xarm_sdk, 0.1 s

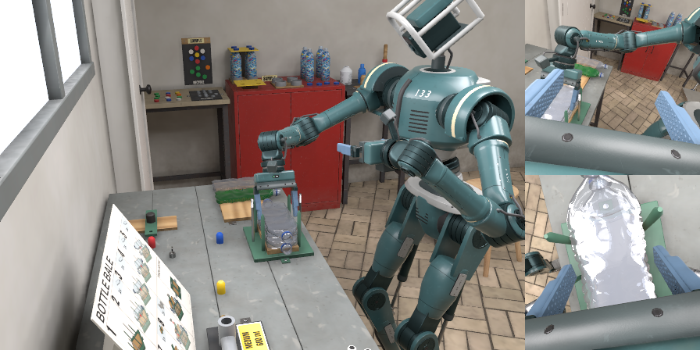R 550 15 99, 8 40 -91, 98 -17 1, 93. L 407 216 343, -1 -99 -16, -100 2 -4, 110. Base. Camera 1054 1232 728, -33 -87 -36, -93 36 -2
right.set_servo_cartesian([550.2, 14.5, 98.7, 179.7, -24.3, 80.2])
right.set_gripper_position(718)
left.set_servo_cartesian([406.9, 215.9, 343.2, -165.6, -80.5, -105.2])
left.set_gripper_position(850)
base.move(0.0, 0.0, 0.0)

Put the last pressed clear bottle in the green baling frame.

right.set_servo_cartesian([550.2, 14.5, 100.7, 179.7, -24.3, 79.7])
base.move(-0.1, -0.1, 0.0)
